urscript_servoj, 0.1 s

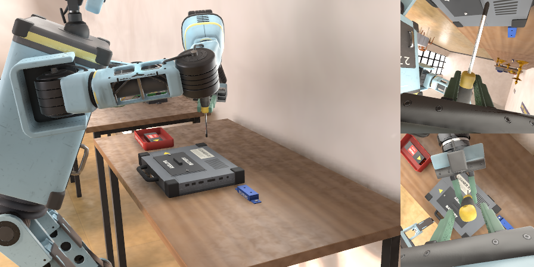R joints 118 17 -72 97 -85 88 14, 466 36 304, 8 34 -94, 93 -36 -6, 52. L joints 93 40 -72 89 -39 70 107, 471 59 224, -37 -86 -34, 93 -37 -6, 26. Torso joints 432. Base. Camera 172 -1446 584, 18 94 -28, 98 -20 -5
servoj([2.0639, 0.2900, -1.2646, 1.6937, -1.4797, 1.5287, 0.2367]) # right
rq_move(134) # right
servoj([1.6278, 0.6900, -1.2483, 1.5611, -0.6839, 1.2195, 1.8608]) # left
rq_move(194) # left
set_torso([0.432])
set_base([0.000, 0.000, 0.0000])

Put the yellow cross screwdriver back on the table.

servoj([2.1089, 0.3001, -1.2276, 1.6785, -1.4291, 1.5756, 0.2309]) # right
servoj([1.6271, 0.6979, -1.2458, 1.5550, -0.6882, 1.2364, 1.8392]) # left
rq_move(255) # left
